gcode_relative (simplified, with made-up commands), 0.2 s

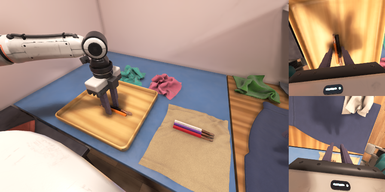R 467 -199 110, 0 0 -100, -99 -12 0, 28. L 360 342 21, 0 0 -100, 99 12 0, 39. Base. Head 32 42. Camera 141 44 397, 63 39 -67, 53 -85 0

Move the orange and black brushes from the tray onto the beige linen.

T2 G91 G1 X0.0 Y0.3 Z-0.3 A0.0 B0.0 C0.0 S35.6
